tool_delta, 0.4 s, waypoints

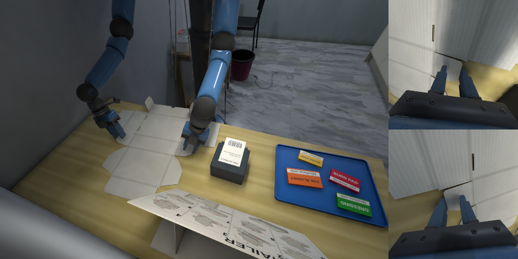R -392 614 536, 25 95 -18, 92 -29 -26, 31. L -64 613 445, -30 95 -2, 92 29 -26, 30. Base. Camera 635, -6 75 66, 100 7 0

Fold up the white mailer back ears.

R499538469518498498499 L499464468481497503499 B500500500
